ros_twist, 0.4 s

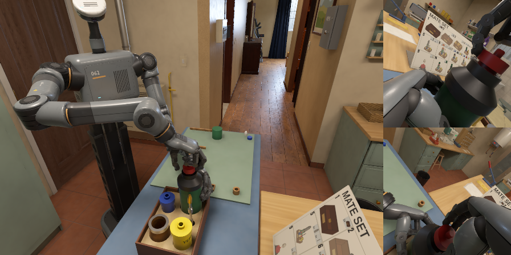R 681 -28 236, 0 -1 -100, 63 77 -1, 49, tips 17 14 124, 26 79 125, 6 79 124, -13 41 66. L 682 -18 114, 32 -88 -34, -94 -34 1, 72, tips 17 -5 125, 28 -93 125, 6 -93 125, -14 -43 56. Base. Camera 1106 -380 663, -66 59 -46, 68 73 -4

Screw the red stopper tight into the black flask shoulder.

right_twist: {linear: {x: 0.005, y: 0.000, z: 0.002}, angular: {x: 0.01, y: -0.01, z: 1.35}}
right_gripper: {position: 0.043}
right_thumb: {thumb_x: 0.000, thumb_y: 0.012, thumb_z: 0.000}
right_index: {index_x: -0.001, index_y: 0.003, index_z: 0.000}
right_middle: {middle_x: 0.000, middle_y: 0.006, middle_z: 0.000}
right_ring: {ring_x: 0.000, ring_y: 0.000, ring_z: 0.000}
left_twist: {linear: {x: 0.000, y: 0.000, z: 0.000}, angular: {x: 0.00, y: 0.00, z: 0.00}}
left_gripper: {position: 0.057}
left_thumb: {thumb_x: 0.000, thumb_y: 0.000, thumb_z: 0.000}
left_index: {index_x: 0.000, index_y: 0.000, index_z: 0.000}
left_middle: {middle_x: 0.000, middle_y: 0.000, middle_z: 0.000}
left_ring: {ring_x: 0.000, ring_y: 0.000, ring_z: 0.000}
cmd_vel: {linear: {x: 0.000, y: 0.000}, angular: {z: 0.000}}
